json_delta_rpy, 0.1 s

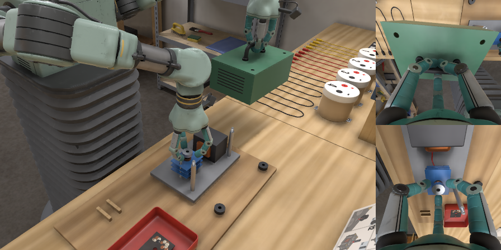R 502 6 106, 0 0 -100, 86 -51 0, 35, tips 0 -26 146, 22 13 146, -22 13 146. L 501 316 295, 0 0 -100, 50 -86 0, 0, tips 0 4 146, 5 -5 146, -5 -4 147. Base. Camera 869 -458 632, -50 63 -60, 77 63 2

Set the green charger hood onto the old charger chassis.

{"right": {"position": {"x": 0.3, "y": 0.5, "z": -0.1}, "rotation": {"roll": 0.0, "pitch": 0.1, "yaw": 12.1}, "grip": 0.24, "thumb": {"thumb_x": 0.0, "thumb_y": 1.7, "thumb_z": 0.0}, "index": {"index_x": -1.7, "index_y": -1.0, "index_z": 0.0}, "middle": {"middle_x": 1.2, "middle_y": -1.0, "middle_z": 0.0}}, "left": {"grip": 0.34}}
